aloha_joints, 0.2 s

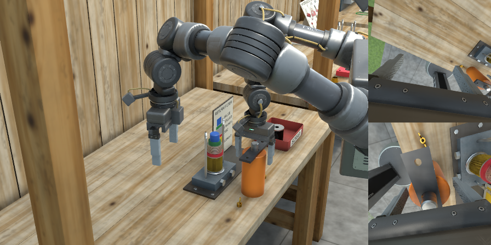R joints 108 2 -111 119 -64 6 -51, 391 -34 133, -1 0 -100, 97 -24 -1, 98. L joints 134 32 -131 91 -75 36 141, 549 333 330, 0 0 -100, 0 -100 0, 110. Torso joints 748. Base. Camera 165 1317 905, 29 -85 -43, -95 -31 -2
[2.342, 0.552, -2.292, 1.590, -1.307, 0.631, 2.455, 1.00, 1.876, 0.034, -1.940, 2.074, -1.111, 0.108, -0.896, 0.89, 0.748, 0.000, 0.000, 0.000]

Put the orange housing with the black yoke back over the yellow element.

[2.342, 0.552, -2.292, 1.591, -1.307, 0.630, 2.455, 1.00, 1.847, 0.027, -1.957, 2.067, -1.107, 0.073, -0.901, 0.89, 0.749, 0.000, 0.000, 0.000]
